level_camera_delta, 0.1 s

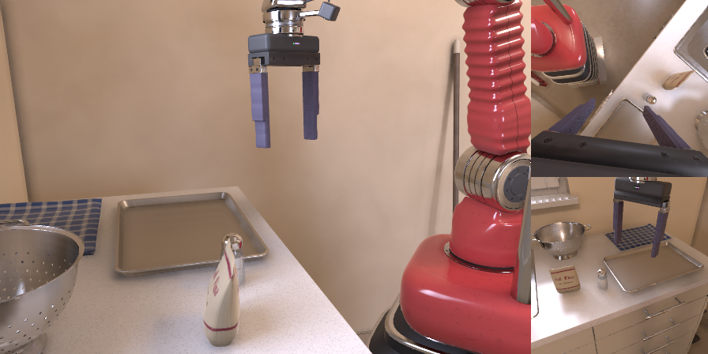R 39 150 796, 4 100 -8, -70 -3 -72, 111. Camera 376, 0 27 96, 100 0 0

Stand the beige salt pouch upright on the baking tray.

R480519461494516497496
